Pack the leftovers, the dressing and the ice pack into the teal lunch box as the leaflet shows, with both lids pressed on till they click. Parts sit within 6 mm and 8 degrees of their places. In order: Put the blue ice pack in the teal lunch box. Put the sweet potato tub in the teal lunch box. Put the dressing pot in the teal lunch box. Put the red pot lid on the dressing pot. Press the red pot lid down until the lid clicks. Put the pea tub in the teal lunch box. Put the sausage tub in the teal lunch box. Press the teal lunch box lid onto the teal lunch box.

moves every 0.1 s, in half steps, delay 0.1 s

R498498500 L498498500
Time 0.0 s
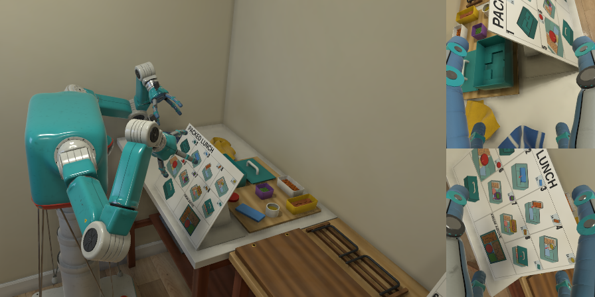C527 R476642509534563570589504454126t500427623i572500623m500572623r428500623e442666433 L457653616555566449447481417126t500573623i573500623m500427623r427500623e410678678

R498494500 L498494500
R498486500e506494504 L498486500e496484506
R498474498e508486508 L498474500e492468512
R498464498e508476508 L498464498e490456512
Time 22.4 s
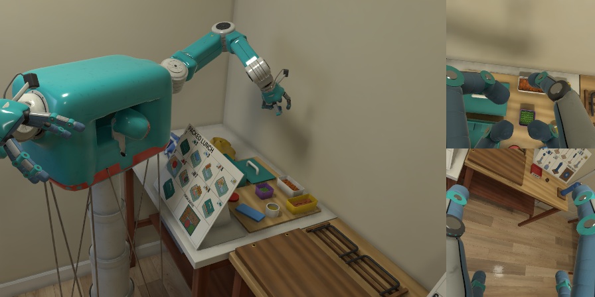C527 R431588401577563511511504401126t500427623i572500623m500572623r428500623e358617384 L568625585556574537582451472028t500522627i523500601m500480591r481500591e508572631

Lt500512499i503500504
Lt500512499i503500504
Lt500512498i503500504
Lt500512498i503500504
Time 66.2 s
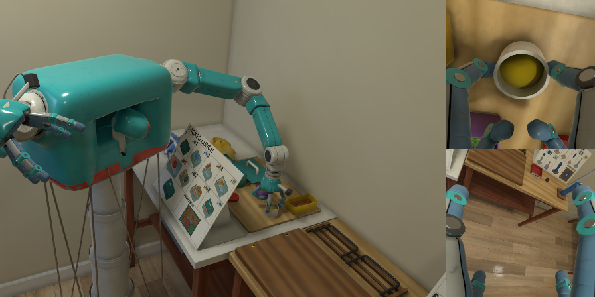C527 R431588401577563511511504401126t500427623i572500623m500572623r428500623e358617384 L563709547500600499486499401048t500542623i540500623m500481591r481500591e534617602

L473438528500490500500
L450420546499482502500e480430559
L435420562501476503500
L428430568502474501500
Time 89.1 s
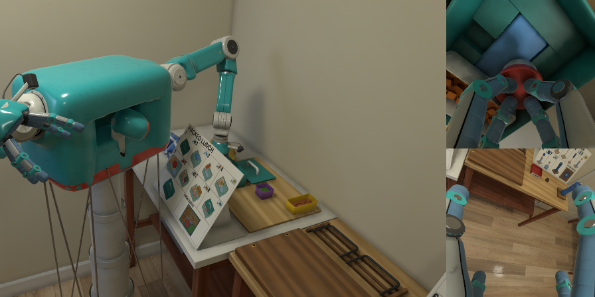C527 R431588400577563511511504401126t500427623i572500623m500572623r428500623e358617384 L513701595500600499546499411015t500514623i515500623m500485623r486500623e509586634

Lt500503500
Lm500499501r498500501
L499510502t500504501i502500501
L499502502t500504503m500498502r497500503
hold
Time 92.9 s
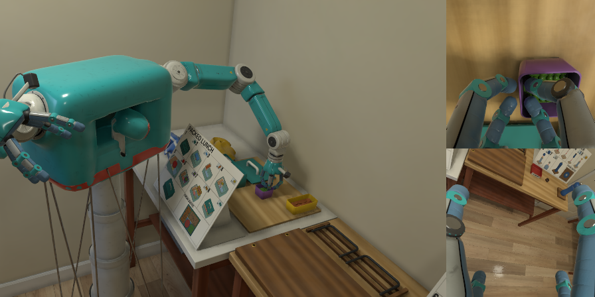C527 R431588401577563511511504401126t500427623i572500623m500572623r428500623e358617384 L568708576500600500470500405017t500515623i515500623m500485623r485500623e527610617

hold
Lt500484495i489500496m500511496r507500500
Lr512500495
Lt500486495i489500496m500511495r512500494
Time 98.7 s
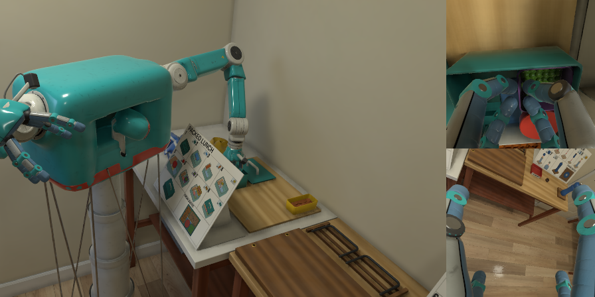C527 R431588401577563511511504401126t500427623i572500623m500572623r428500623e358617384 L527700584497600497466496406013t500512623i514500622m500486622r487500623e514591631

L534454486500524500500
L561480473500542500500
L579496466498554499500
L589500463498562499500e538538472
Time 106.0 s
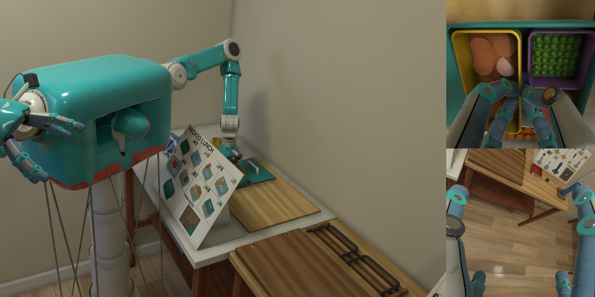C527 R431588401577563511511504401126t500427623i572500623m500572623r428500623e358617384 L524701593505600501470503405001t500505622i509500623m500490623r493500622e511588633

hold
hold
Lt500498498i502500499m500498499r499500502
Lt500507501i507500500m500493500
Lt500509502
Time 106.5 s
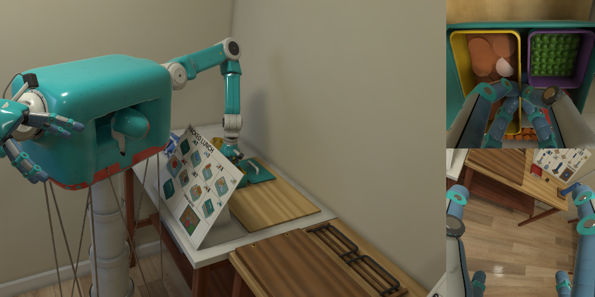C527 R431588401577563511511504401126t500427623i572500623m500572623r428500623e358617384 L524701593502600499470500405003t500505622i511500622m500489622r492500623e511588633

Lt500510503i507500499m500493499
Lt500510505i504500500m500497500
Lt500510506i500500501m500500501
Li498500501m500502501r501500499
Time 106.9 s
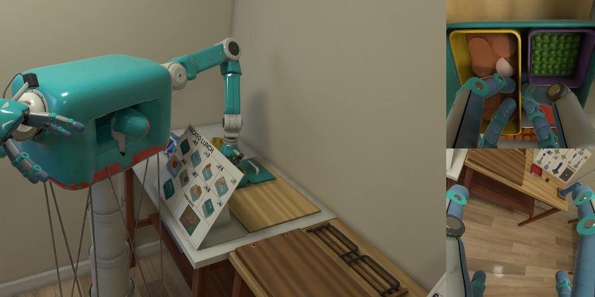C527 R431588401577563511511504401126t500427623i572500623m500572623r428500623e358617384 L524701593502600499470500405011t500507621i517500622m500483622r491500624e511588633

Lt500507506i497500500
Lm500502500r503500498
Lr502500499
Lt500509504i499500500r501500500
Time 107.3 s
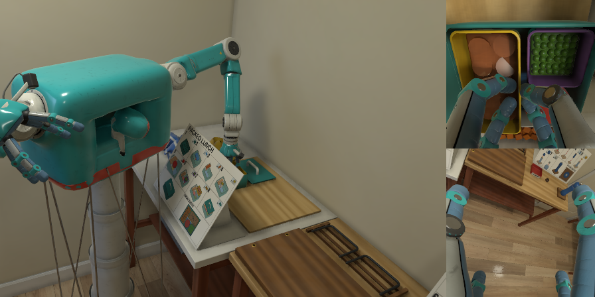C527 R431588401577563511511504401126t500427623i572500623m500572623r428500623e358617384 L524701593502600499470500405008t500506623i515500622m500485623r491500623e511587633

Lt500510503
Lt500511502
L501502498t500512501
L499494497
L499486497r502500499
L497478497t500505504r503500498
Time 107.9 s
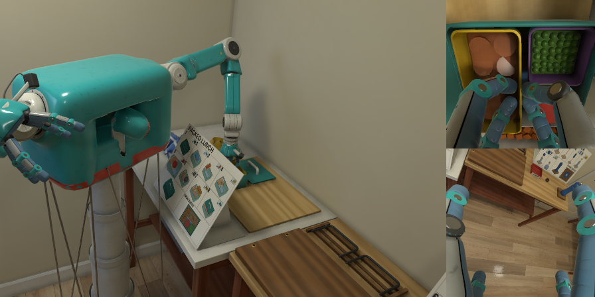C527 R431588401577563511511504401126t500427623i572500623m500572623r428500623e358617384 L524701593502600499470500405012t500511622i514500622m500485623r490500624e511587633

L498468499t500495501r501500499
L497464501t500492499
L498474499i501500501r499500501
L500490500
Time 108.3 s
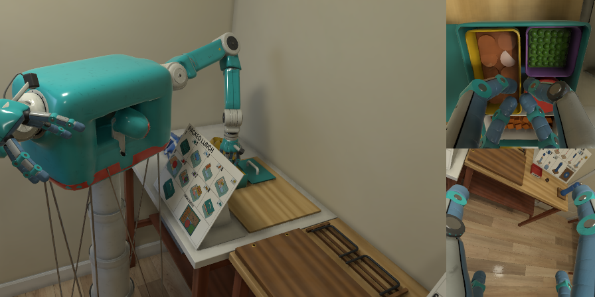C527 R431588401577563511511504401126t500427623i572500623m500572623r428500623e358617384 L524695593503600499470500405014t500512625i514500622m500485623r492500622e509582633

Lt500498499
hold
L502498501500502500500
L517498511502514501500
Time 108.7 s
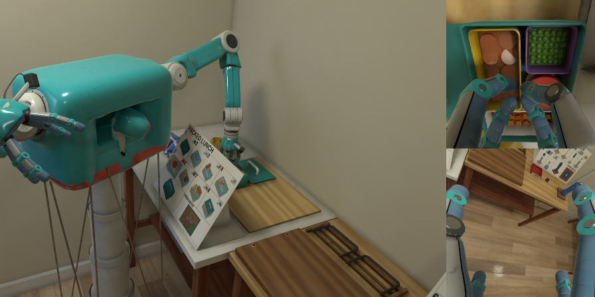C527 R431588401577563511511504401126t500427623i572500623m500572623r428500623e358617384 L524694593502600499470500405011t500509623i515500623m500485623r492500623e509581633

L536500522501530503500
L559504535501548503500
L572506545501560503500
L580506548498566504500
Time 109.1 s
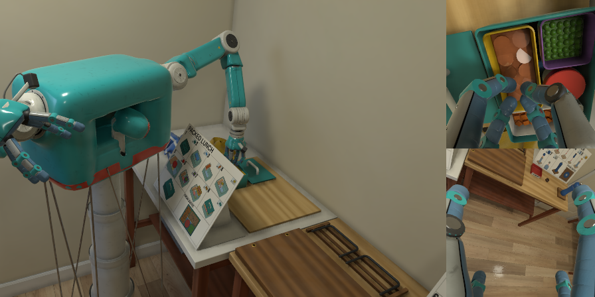C527 R431588401577563511511504401126t500427623i572500623m500572623r428500623e358617384 L532694597502600500451501413011t500509623i515500623m500485623r492500623e509581633

L580506548498566504500
L566504540499554502500
L545502527499540502500
L524498516500522500500
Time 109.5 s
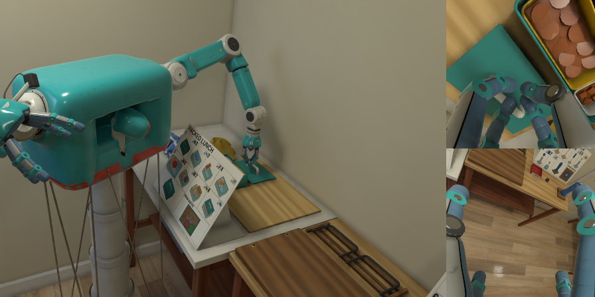C527 R431588401577563511511504401126t500427623i572500623m500572623r428500623e358617384 L548696607500600500418500443011t500509623i515500623m500485623r492500623e511585632

hold
L500498500500502500500
hold
hold
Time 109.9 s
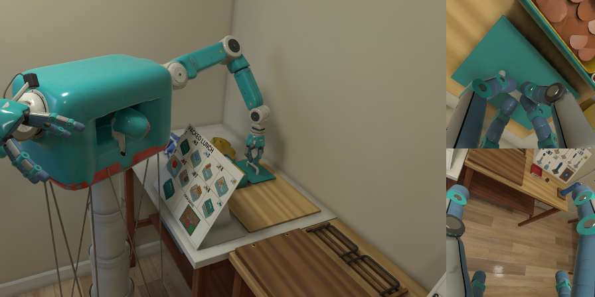C527 R431588401577563511511504401126t500427623i572500623m500572623r428500623e358617384 L551696609500600500413500451011t500509623i515500623m500485623r492500623e512586632

Lt500508500i507500499m500492500r493500500
Lt500509498m500493499
Lt500509498i515500504m500493500r491500502
L499498502t500513500i515500504m500491500r485500505
Lt500516501i515500503m500490501r485500504
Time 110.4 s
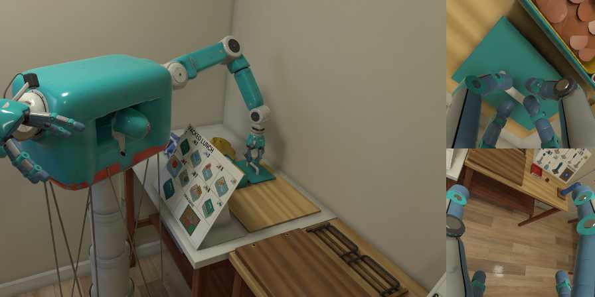C527 R431588401577563511511504401126t500427623i572500623m500572623r428500623e358617384 L551696609500600500413500451024t500517622i523500623m500479622r486500624e512586632

Lt500518501i516500502m500490501r485500503
Lt500514501i516500501m500489501r487500501
Lt500508500i515500500m500489500r488500501
Li513500499r488500500
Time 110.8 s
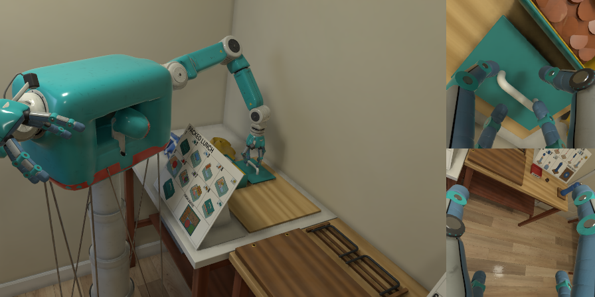C527 R431588401577563511511504401126t500427623i572500623m500572623r428500623e358617384 L551696609500600500413500451055t500536623i542500628m500468623r469500628e512586632

Li511500498r488500499
Li511500497r489500499
Li510500497r489500498
Li509500497r489500498
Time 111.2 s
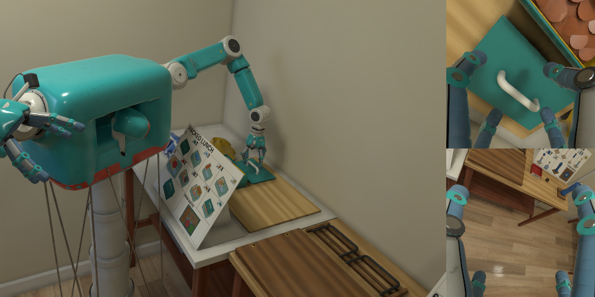C527 R431588401577563511511504401126t500427623i572500623m500572623r428500623e358617384 L551696609500600500413500451066t500539623i556500626m500461623r455500628e512586632

Lr489500498
Lr488500497
Lr489500497
hold
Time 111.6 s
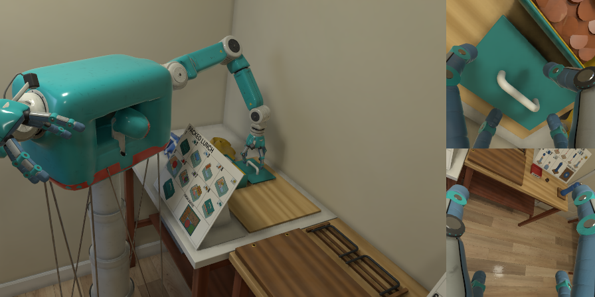C527 R431588401577563511511504401126t500427623i572500623m500572623r428500623e358617384 L551696609500600500413500451066t500539623i564500623m500460623r441500625e512586632

hold
hold
hold
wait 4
L508516527
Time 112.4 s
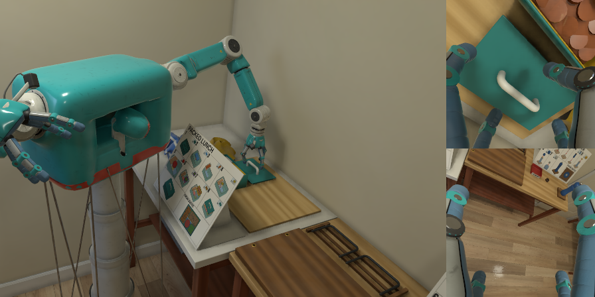C527 R431588401577563511511504401126t500427623i572500623m500572623r428500623e358617384 L551696609500600500413500451066t500539623i564500623m500460623r435500623e512586632

L517538553
L514558545
L506564522501500498500
L501548507
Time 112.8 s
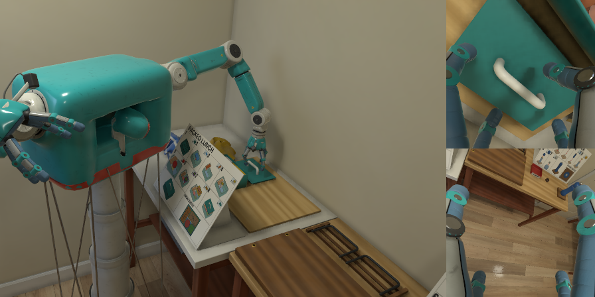C527 R431588401577563511511504401126t500427623i572500623m500572623r428500623e358617384 L554704616500600500413500451066t500539623i565500623m500460623r435500623e514592632

L501524503
hold
L498500499
hold
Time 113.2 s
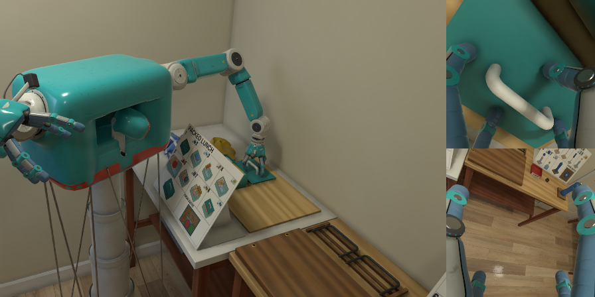C527 R431588401577563511511504401126t500427623i572500623m500572623r428500623e358617384 L554711617501600500413501451066t500539623i565500623m500460623r435500623e515598631

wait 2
Lm500501501
Li488500502r512500502
Li487500502m500502501r513500502
Li487500501r512500501
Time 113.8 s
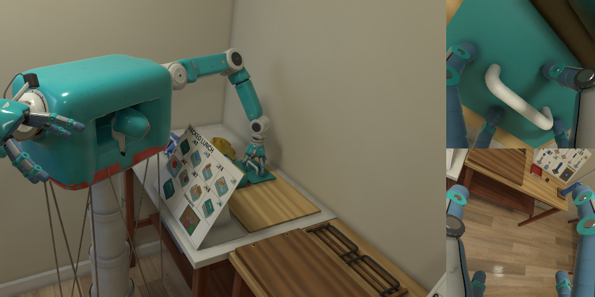C527 R431588401577563511511504401126t500427623i572500623m500572623r428500623e358617384 L554711617501600500413501451066t500539623i561500624m500460624r440500624e515597631

Li484500501m500501500r508500500
Li484500501m500499499r510500500
Li484500500r512500500
Li484500500r514500500
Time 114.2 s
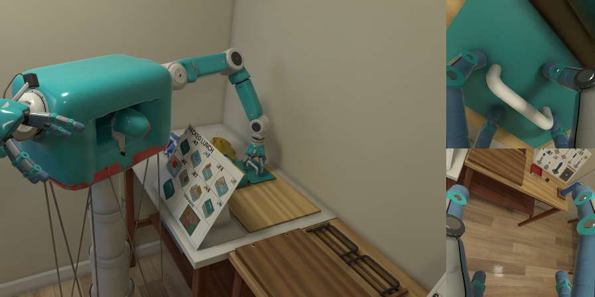C527 R431588401577563511511504401126t500427623i572500623m500572623r428500623e358617384 L554711617501600500413501451065t500540623i553500624m500461624r445500624e515597631

Li484500499
Li485500499
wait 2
L499484502
L499462502
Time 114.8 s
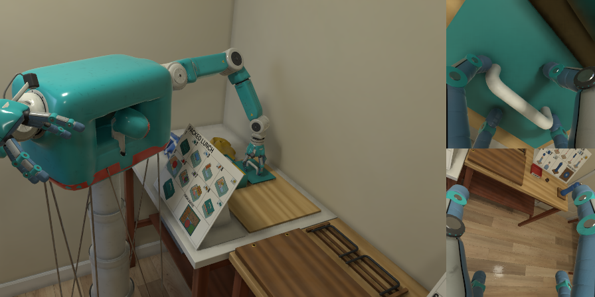C527 R431588401577563511511504401126t500427623i572500623m500572623r428500623e358617384 L554711617501600500413501451066t500540623i547500624m500460623r447500624e515597631

L502434501
L498418499
L495418496
L489430489
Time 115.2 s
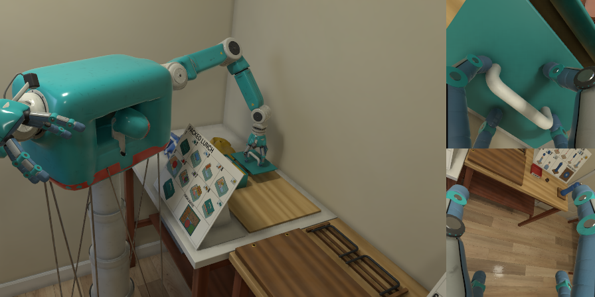C527 R431588401577563511511504401126t500427623i572500623m500572623r428500623e358617384 L554697617501600501413501451066t500540623i547500624m500460623r447500624e512588633

L472456464
L450480438502500501500
L437496422
L431500415
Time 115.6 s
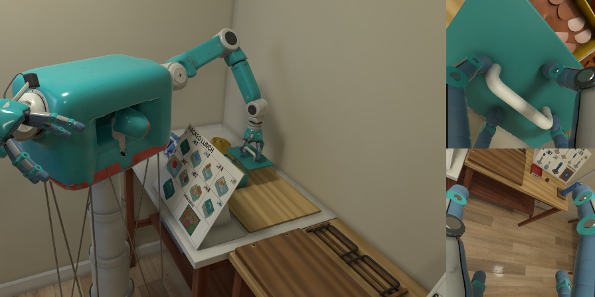C527 R431588401577563511511504401126t500427623i572500623m500572623r428500623e358617384 L546689607501600501413501451066t500540623i547500624m500460623r447500624e508579633

L428504412
L429504410500502500500
L428504412
L432502413
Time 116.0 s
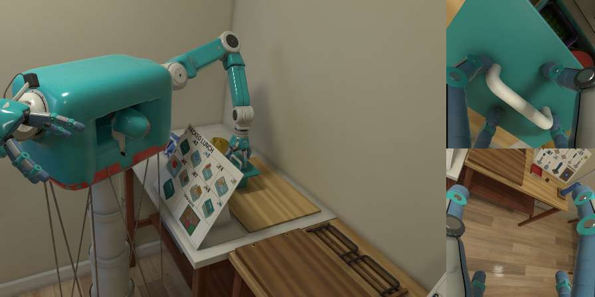C527 R431588401577563511511504401126t500427623i572500623m500572623r428500623e358617384 L531691588500600501412501452066t500540623i547500624m500460623r447500624e510582633

L446500432
L462498452
L478498476500500500500
L492498492
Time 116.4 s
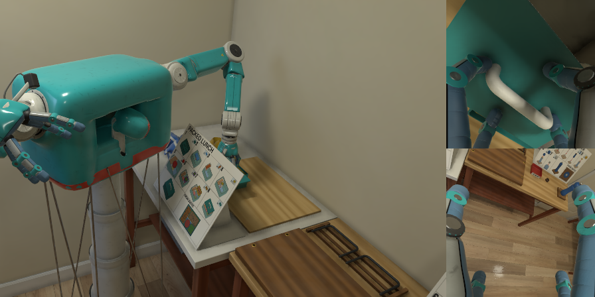C527 R431588401577563511511504401126t500427623i572500623m500572623r428500623e358617384 L520691575500600501412500452066t500540623i547500624m500460623r447500624e515591631

hold
hold
L502500531503500499500
L505502561504500500500
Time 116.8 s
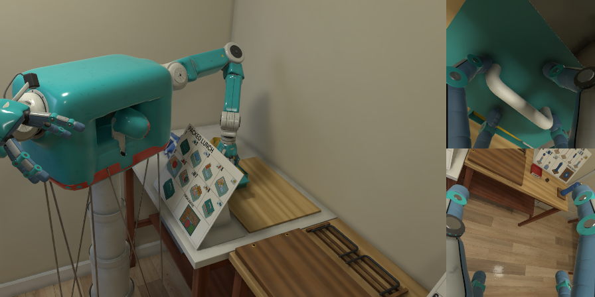C527 R431588401577563511511504401126t500427623i572500623m500572623r428500623e358617384 L520691575500600501412500452066t500540623i547500624m500460623r447500624e515592631

L507502572504498500500
L507500572504498500500
L508500570504498500500
L507500566504498500500
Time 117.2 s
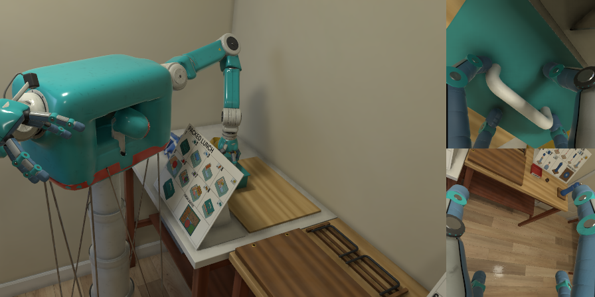C527 R431588401577563511511504401126t500427623i572500623m500572623r428500623e358617384 L522692591501600505413503452066t500540623i547500624m500460623r447500624e510584633

L505498541
L500498515
hold
hold
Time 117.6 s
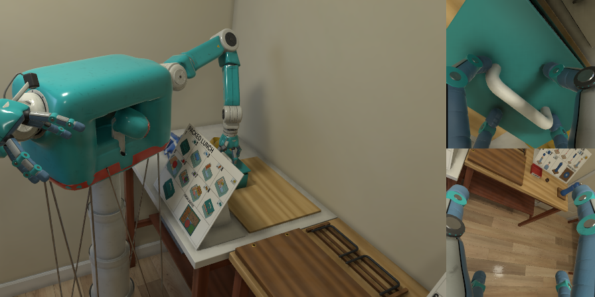C527 R431588401577563511511504401126t500427623i572500623m500572623r428500623e358617384 L522693598501600506413504451066t500540623i547500624m500460623r447500624e508579633

hold
hold
L496504500
L494512500500502500500
L498510495
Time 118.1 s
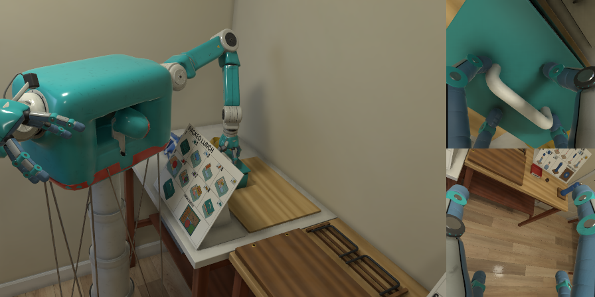C527 R431588401577563511511504401126t500427623i572500623m500572623r428500623e358617384 L522693598501600506413504451066t500540623i547500624m500460623r447500624e508580633

L504502491501500498500
L502502494499500493500i497500498
L499504497496500490500
L493502495496500494500i499500498
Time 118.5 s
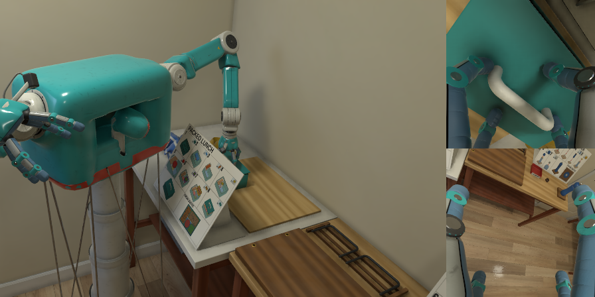C527 R431588401577563511511504401126t500427623i572500623m500572623r428500623e358617384 L522695597504600505413506452066t500540623i546500624m500460623r444500624e509582634

L489498491i495500498
L492500494497500507500i491500499
L500504500495500511500i486500499
L502506501494500508500i494500502
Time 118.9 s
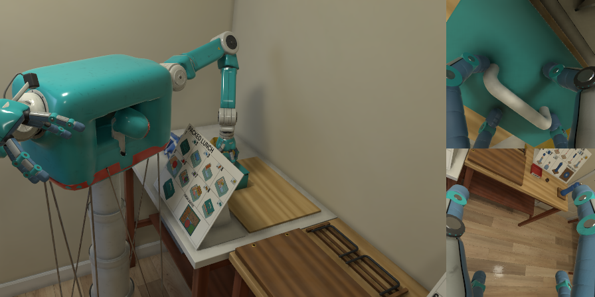C527 R431588401577563511511504401126t500427623i572500623m500572623r428500623e358617384 L521696596504600503413505451066t500540623i549500622m500460623r448500625e508582634

L500506500i492500502
hold
Li491500502
Li490500502
